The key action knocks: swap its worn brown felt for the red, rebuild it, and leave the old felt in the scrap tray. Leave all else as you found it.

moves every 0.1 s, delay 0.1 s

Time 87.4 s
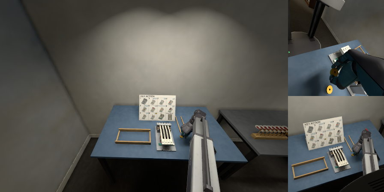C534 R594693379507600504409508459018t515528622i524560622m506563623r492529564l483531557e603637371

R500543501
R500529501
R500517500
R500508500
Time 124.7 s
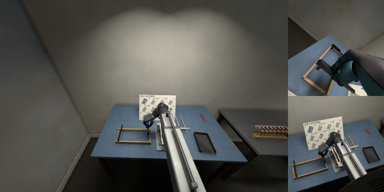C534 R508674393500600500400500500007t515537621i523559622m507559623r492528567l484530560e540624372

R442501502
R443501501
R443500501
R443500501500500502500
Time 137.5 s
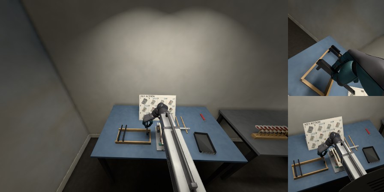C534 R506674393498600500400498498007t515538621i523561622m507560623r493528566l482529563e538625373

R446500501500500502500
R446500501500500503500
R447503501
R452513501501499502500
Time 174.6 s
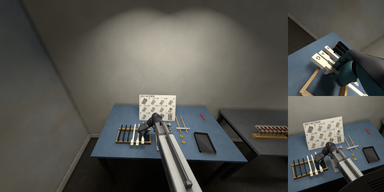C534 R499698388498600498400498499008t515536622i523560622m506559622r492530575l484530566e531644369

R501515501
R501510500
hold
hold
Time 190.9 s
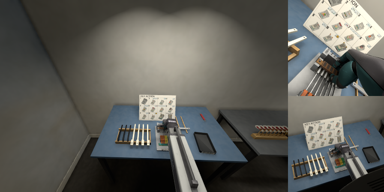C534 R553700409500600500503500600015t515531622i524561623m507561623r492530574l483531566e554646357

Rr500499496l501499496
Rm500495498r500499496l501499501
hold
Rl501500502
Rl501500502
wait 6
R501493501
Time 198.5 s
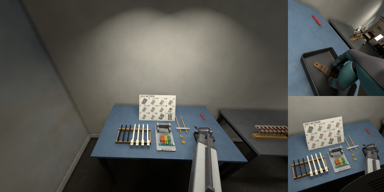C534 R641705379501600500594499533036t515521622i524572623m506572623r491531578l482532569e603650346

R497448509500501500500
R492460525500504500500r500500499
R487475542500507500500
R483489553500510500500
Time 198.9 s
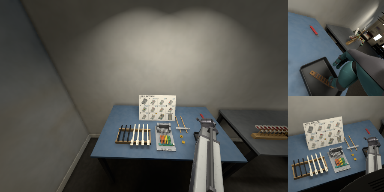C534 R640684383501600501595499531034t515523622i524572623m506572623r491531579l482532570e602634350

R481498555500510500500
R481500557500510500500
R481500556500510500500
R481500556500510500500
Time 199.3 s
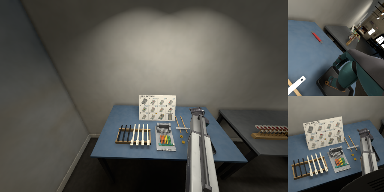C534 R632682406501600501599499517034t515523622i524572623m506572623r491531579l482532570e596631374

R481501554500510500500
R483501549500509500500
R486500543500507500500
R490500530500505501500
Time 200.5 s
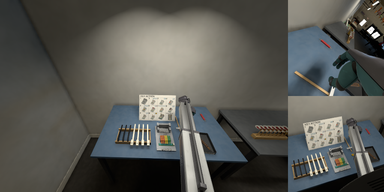C534 R622681437500600500600500497034t515523622i524572623m506572623r491531579l482532570e588631410

B514466501
R503502502500501500500 B518456501
B522448501
B524443501
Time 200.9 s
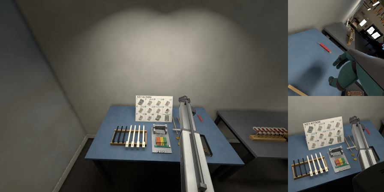C534 R622681437500600500600500497034t515523622i524572623m506572623r491531579l482532570e589631410

B525439501
B526439501
B525442501
B522447501
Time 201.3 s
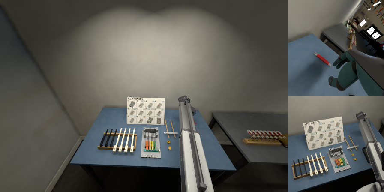C533 R622678440500600500600500497034t515523622i524572623m506572623r491531579l482532570e589628413

B519455501
B515464501
B510475500
B505487500
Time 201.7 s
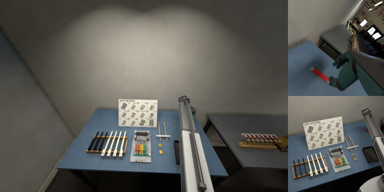C534 R619684433500600500600500496034t515523622i524572623m506572623r491531579l482532570e584634406

hold
hold
hold
hold
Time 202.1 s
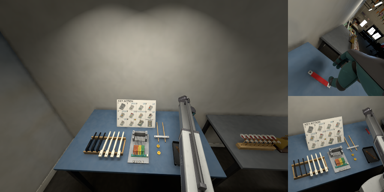C534 R621684432500600500600500497034t515523622i524572623m506572623r491531579l482532570e587634405

hold
hold
R500509499
R500519498
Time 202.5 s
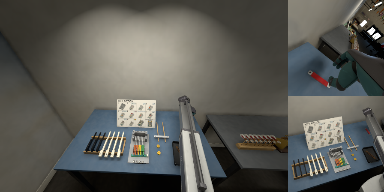C534 R621684432500600500600500497034t515523622i524572623m506572623r491531579l482532570e588634405

R500531499
R501540500
R501542500
R500538500
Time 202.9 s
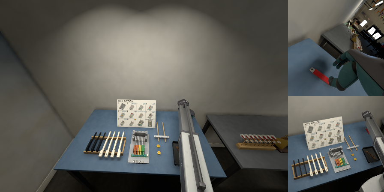C534 R621696432500600500600500497034t515523622i524572623m506572623r491531579l482532570e588644405

R500527500
R500517500
R500508500
hold
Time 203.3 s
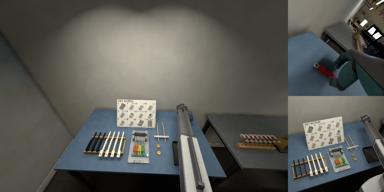C534 R621708432501600500600499497034t515523622i524572623m506572623r491531579l482532570e588655405

hold
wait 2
R501509500
R501517500
R501518500
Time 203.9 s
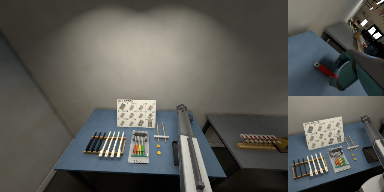C534 R621710432500600500600500497034t515523622i524572623m506572623r491531579l482532570e588657405

R501514500
R500508500
R500503500
hold
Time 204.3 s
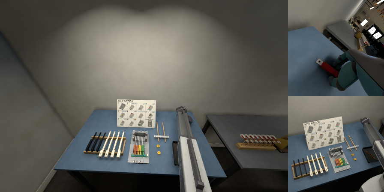C534 R622716432500600500600500497034t515523622i524572623m506572623r491531579l482532570e588662405

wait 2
Rt500503500i500497500m500496500
Rt500505500i500495500m500495500
Ri500495500m500494500
Rt500504500i500495500m500494500
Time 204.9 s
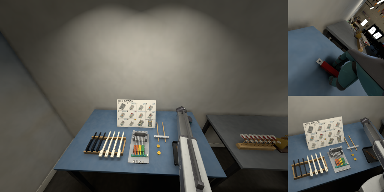C534 R622716432500600500600500497029t515525622i524570623m506569623r491531579l482532570e588662405

Rt500504500i500495500m500494500
Rt500504500i500495500m500494500
Rt499504500i500495499m500494500
Rt499500500i500495499m500499500
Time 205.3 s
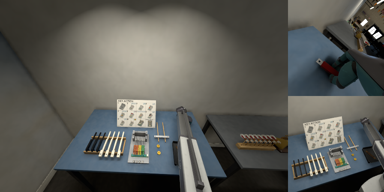C534 R622716432500600500600500497019t516529622i524563623m506562623r491531579l482532570e588662405

Ri500499500m500500499
Rt500506498m500496498l500501500
Rt501512497i499498500m500493498r500499496l501500497
Rt502514496i499495499m499492497l502499496
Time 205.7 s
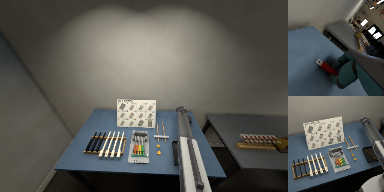C534 R622716432500600500600500497018t515529622i524562623m506562623r491531579l482532570e588662405

Rr500499496l502499496
Rt501513496i499494499m499491497r500499496l502499496
Rm500492497r500499496l501499496
Rr500499496l501499496
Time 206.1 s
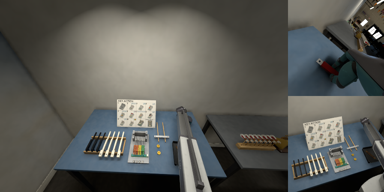C534 R622716432500600500600500497015t515531622i523561623m506560623r491530575l483531565e588662405

Rr500499496l501499496
Rm500494498l501500501
hold
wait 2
Ri500496499
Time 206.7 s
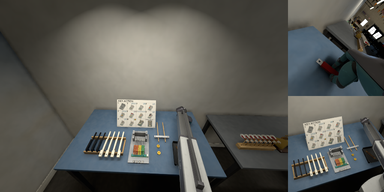C534 R622716432500600500600500497015t515530622i523560622m507560623r492529571l484530562e588662405

Rm499495498l501500502
hold
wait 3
R500493500
R500484500
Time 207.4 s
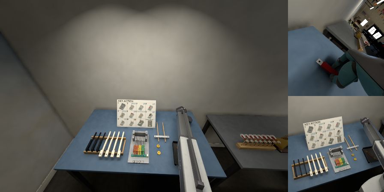C534 R622716432500600500600500497015t515530622i524560622m506560624r492529572l484530562e588662405

R500472500
R501465500
R501463501
R500468501
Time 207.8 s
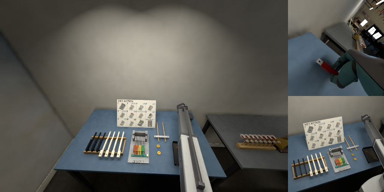C534 R622704432500600500600500497015t515531622i524560622m506560624r492529572l484530562e588653405

R500477501
R500486500
R501493500
hold
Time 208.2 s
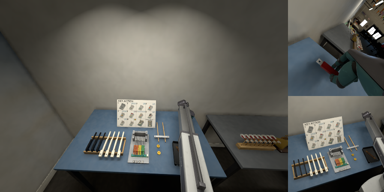C534 R622695432500600500600500497015t515531622i524560622m506560624r492529572l484530562e588644405

hold
hold
R499491500
R498481500500499500500
R491474497500495500500
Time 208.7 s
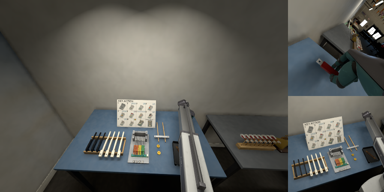C534 R622694432500600500600500497015t515531622i524560622m506560624r492529572l484530562e588642404

R484472495500490500500
R476481492499485500500
R473493491500483501500
R471500491500482501500
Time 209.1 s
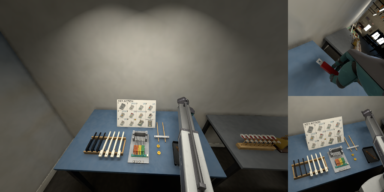C534 R615684430501600500599499511015t515531622i524560622m506561624r492529572l484530562e583634399

R471500491500481500500
R471500491500481500500
R471500490500481500500
R472500490500482501500
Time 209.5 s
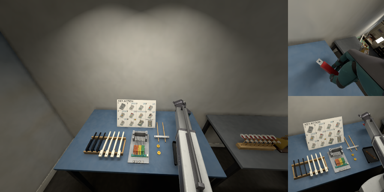C534 R603684426501600500593499537015t515531622i524560622m506561624r492529572l484530562e574634387

R471500490500482501500
R471500490500482501500
R472500491500482500500
R472500491500481500500
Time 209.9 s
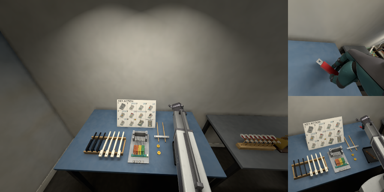C534 R591684421501600500580500561015t515531622i524560622m506561624r492529572l484530562e567634377

R472500491500481501500
R472499490500481501500
R472499490500482501500
R471500491500482501500
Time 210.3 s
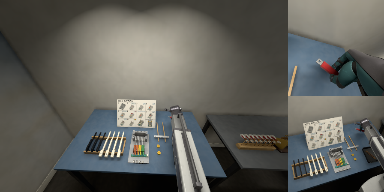C534 R579684417501600500560500580015t515531622i524560622m506561624r492529572l484530562e562633368

R471501491500481501500
R472500491500481501500
R472500491500482501500
R472500491500482501500
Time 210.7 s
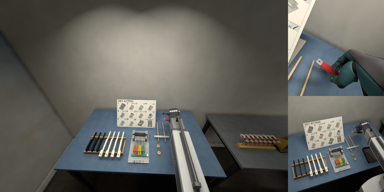C534 R566684413501600500536500593015t515531622i524560622m506561624r492529572l484530562e558633361

R472500491500482501500
R475500492500483501500
R480500493500486501500
R486500495499490500500
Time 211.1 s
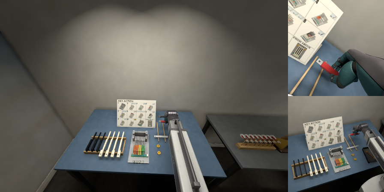C534 R555684409501600501511499599015t515531622i524560622m506561624r492529572l484530562e554633356

R491500498499494500500
R496500500
hold
R501500500500500501500
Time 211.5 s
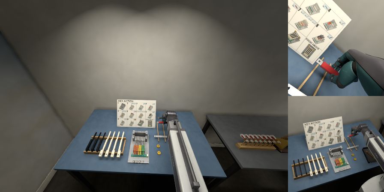C534 R550684407501600500501500600015t515531622i524560622m506561624r492529572l484530562e552633355

hold
hold
hold
B498504500
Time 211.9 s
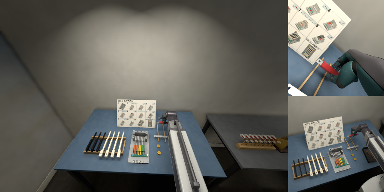C534 R550684407500600500501500600015t515531622i524560622m506561624r492529572l484530562e553633354

B494511500
B490520500
B486528500
B483535500
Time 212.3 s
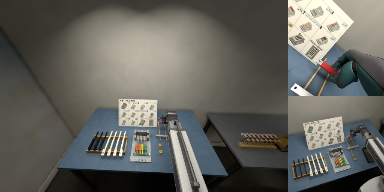C534 R544684407500600500502500600015t515531622i524560622m506561624r492529572l484530562e548633355

B480540500
B478545500
B476548499
B476549499
